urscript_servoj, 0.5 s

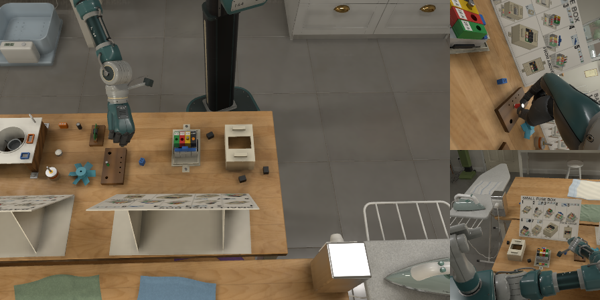R joints 44 112 -71 114 47 -25 31, 390 -547 84, 9 -38 -92, 100 6 7, 1, tips 15 33 124, 16 54 126, 7 44 68, -9 40 61, -21 40 55. Torso joints 695. Base. Camera 1096 -512 1172, -44 21 -87, 38 92 2
servoj([0.7616, 1.9551, -1.2444, 1.9963, 0.8256, -0.4413, 0.5418])
rq_move(253)
set_thumb([0.015, 0.033, 0.124])
set_index([0.016, 0.054, 0.126])
set_middle([0.007, 0.044, 0.068])
set_ring([-0.009, 0.040, 0.061])
set_little([-0.021, 0.040, 0.055])
set_torso([0.695])
set_base([0.000, 0.000, 0.0000])

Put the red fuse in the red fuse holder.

servoj([0.8704, 1.6263, -1.0312, 2.2650, 0.6814, -1.2869, 0.9340])
rq_move(255)
set_thumb([0.016, 0.039, 0.122])
set_index([0.017, 0.049, 0.123])
set_middle([0.007, 0.044, 0.066])
set_ring([-0.010, 0.040, 0.060])
set_little([-0.021, 0.039, 0.055])
set_base([0.000, 0.000, 0.0001])
